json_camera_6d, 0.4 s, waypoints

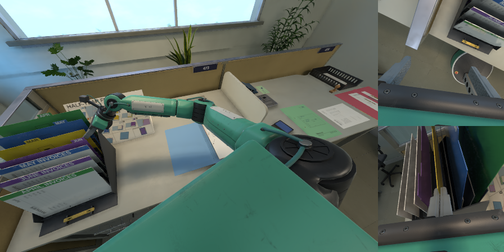R -453 41 561, -71 68 16, -37 -56 74, 0. L -683 200 203, 0 64 77, 83 -43 36, 110. Base. Head -34 50. Camera 720, 0 -64 -77
{"right": {"position": [-0.453, 0.041, 0.561], "rotation": [-0.592, -0.471, -0.654, -0.374, -0.559, 0.740], "gripper": 0.000}, "left": {"position": [-0.683, 0.200, 0.203], "rotation": [-0.559, -0.636, 0.532, 0.829, -0.428, 0.360], "gripper": 0.110}, "base": [0.000, 0.000, 0.000], "head": [-0.593, 0.872]}

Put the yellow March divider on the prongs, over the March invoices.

{"right": {"position": [-0.455, 0.014, 0.539], "rotation": [-0.597, -0.473, -0.648, -0.372, -0.552, 0.746], "gripper": 0.000}, "left": {"position": [-0.683, 0.200, 0.203], "rotation": [-0.560, -0.636, 0.531, 0.829, -0.428, 0.361], "gripper": 0.110}, "base": [0.000, 0.000, 0.001], "head": [-0.592, 0.872]}
